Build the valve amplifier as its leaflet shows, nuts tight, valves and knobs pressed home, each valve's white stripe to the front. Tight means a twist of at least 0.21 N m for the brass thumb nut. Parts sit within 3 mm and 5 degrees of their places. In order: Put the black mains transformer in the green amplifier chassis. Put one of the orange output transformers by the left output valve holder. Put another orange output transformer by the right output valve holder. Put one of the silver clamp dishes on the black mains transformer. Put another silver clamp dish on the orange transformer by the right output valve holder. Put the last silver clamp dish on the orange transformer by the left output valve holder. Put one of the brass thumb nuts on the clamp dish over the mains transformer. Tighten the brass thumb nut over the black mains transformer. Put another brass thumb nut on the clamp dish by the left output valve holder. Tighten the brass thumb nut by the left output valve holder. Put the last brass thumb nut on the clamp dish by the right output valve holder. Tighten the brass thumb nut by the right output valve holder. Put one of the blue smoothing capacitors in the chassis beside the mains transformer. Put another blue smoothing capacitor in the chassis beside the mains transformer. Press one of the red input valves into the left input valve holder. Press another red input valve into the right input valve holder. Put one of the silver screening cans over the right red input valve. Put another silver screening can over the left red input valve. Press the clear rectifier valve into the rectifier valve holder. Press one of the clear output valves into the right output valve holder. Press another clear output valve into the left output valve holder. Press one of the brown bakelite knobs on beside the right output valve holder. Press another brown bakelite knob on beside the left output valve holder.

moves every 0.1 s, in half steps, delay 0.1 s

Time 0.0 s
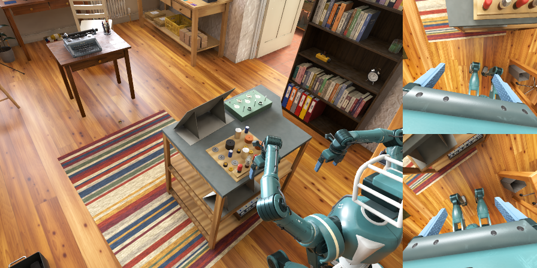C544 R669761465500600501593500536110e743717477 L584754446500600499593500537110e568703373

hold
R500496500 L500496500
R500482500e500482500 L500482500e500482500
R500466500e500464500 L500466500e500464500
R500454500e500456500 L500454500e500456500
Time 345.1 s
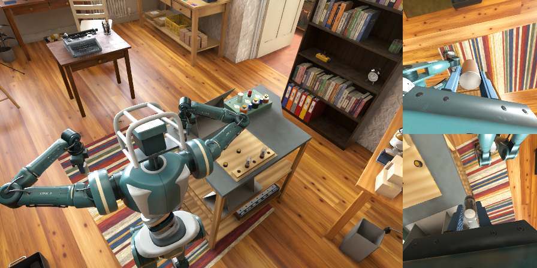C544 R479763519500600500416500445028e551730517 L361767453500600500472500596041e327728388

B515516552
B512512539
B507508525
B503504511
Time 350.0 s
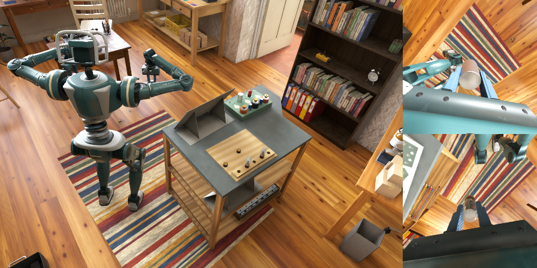C544 R428763639500600500400500503028e486730597 L293767652500600500532500595041e228728619

B521508481
B524510477
B526511474
B529512471
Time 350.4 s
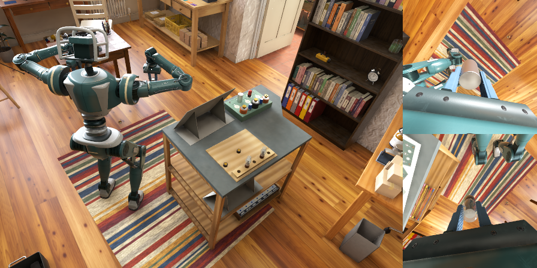C544 R429763644500600500400500509028e485730598 L296767664500600499537500593041e229728632

B533513468
B536515465
B539516463
B542517460
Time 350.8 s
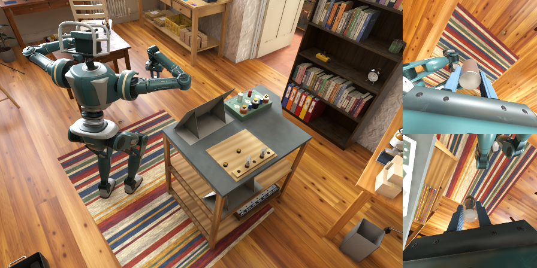C544 R433763652500600500402500520028e483730600 L303767688500600499548500588041e233728666

B545517457
B547518454
B550519452
B552521450
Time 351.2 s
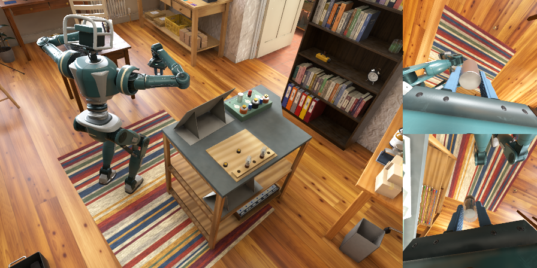C544 R439763662500600500406500534028e481730604 L315767715500600499559500581041e243728703

B555521448
B557522445
B559522443
B561523442
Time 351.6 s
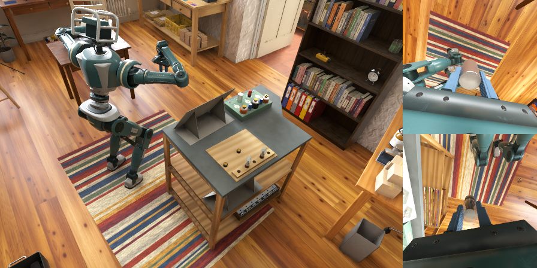C544 R447763672500600500413500549028e479730608 L334767745500600499572501570041e261728745

B563524441
B564524439
B565524437
B567525435
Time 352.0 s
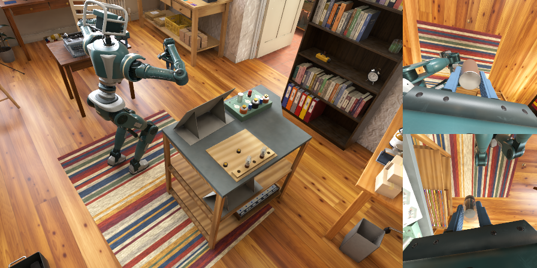C544 R458763682500600500423500564028e478730613 L361767775500600499583501555041e289728789

B568526435
B569526434
B570526433
B571526433
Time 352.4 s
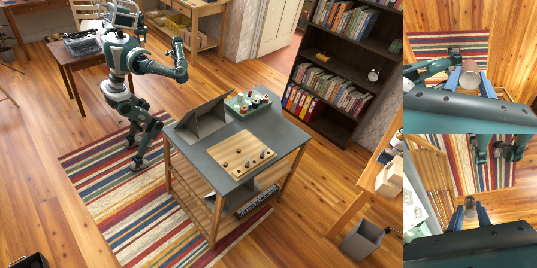C544 R473763691500600500438500578028e478730619 L395767801500600500593501537041e328728829

B571526433
B571526432
B571526431
B571526432
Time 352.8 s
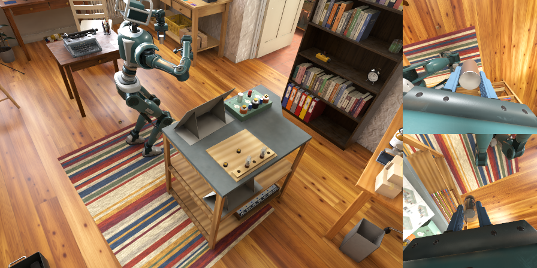C544 R487763695500600500453500588028e479730623 L431767818500600500598501520041e363728854

B571526432
B571526433
B570526433
B569526434
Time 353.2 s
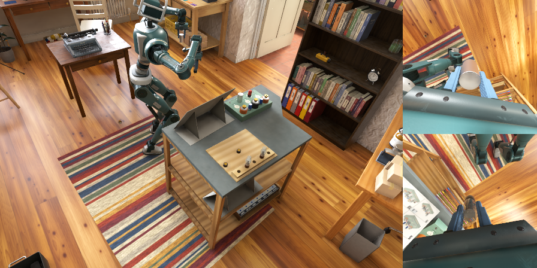C544 R506763698500600500474500597028e481730630 L479767830499600500600501497041e428728882

B568525434
B567525436
B566525437
B565524438
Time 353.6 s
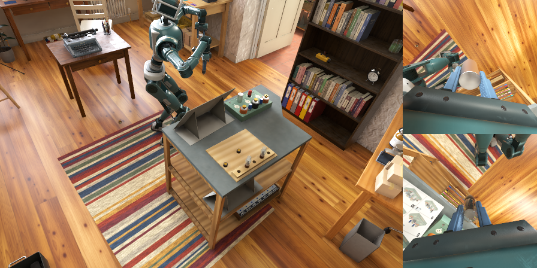C544 R520763696500600500491500600028e483730633 L516767831499600500598501480041e469728891

B563524440
B561523442
B559523443
B557522445
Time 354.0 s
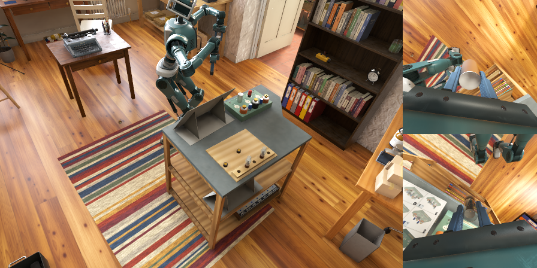C544 R536763692500600500512500599028e488730638 L560767824499600500592501460041e532728892

B555521447
B553520449
B551520451
B548519454
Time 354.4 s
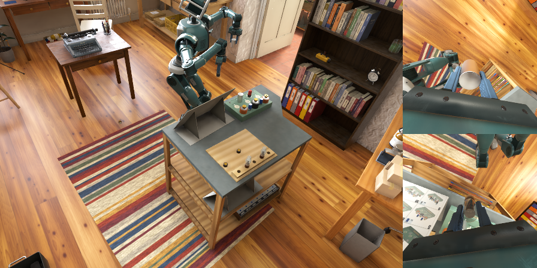C544 R547763686500600500527500596028e492730640 L592767813499600500584501446041e575728884

B545518457
B542517459
B539516462
B536514465
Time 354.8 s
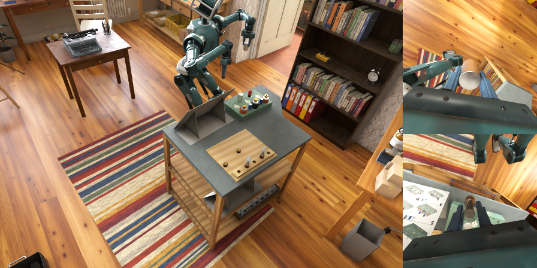C544 R555763681500600500538500593028e494730641 L613767802499600500578501437041e600728876

B534513468
B531512470
B527512473
B524510477
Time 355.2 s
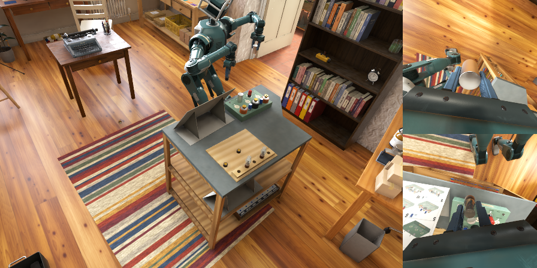C544 R561763675500600500547500588028e497730642 L632767790499600500571501429041e631728863

B521509480
B517507483
B514506486
B510505490
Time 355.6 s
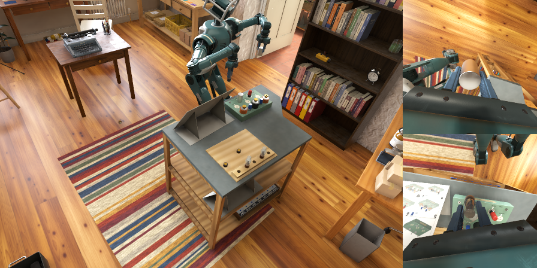C544 R564763673500600500551500586028e498730643 L641767783499600500567501426041e642728857

B507503493
B504502496
hold
hold
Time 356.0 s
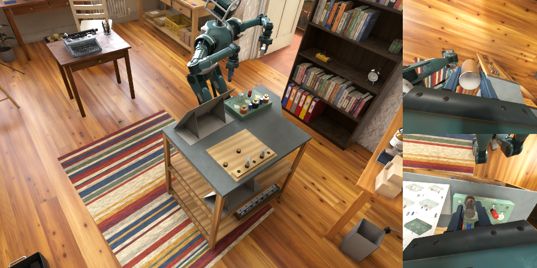C544 R565763672500600500553500585028e499730643 L644767781499600500566501425041e647728854

hold
hold
hold
hold
B501502494
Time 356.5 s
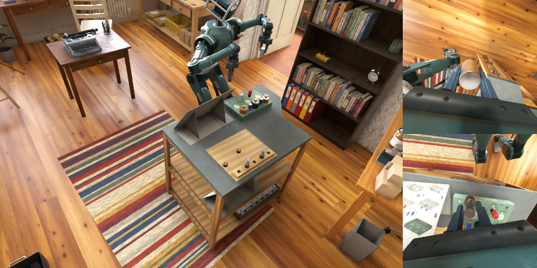C544 R565763672500600500553500585028e499730643 L644767781500600500566500425041e647728854

B502506483
B503510470
B505513459
B507516449
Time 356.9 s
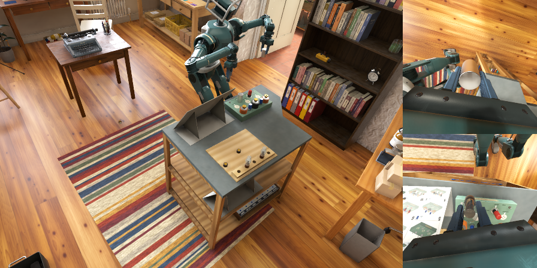C544 R560763672500600500560500580028e492730649 L647767775500600500560500420041e657728847

B508519440
B508522433
B509524428
B510524425
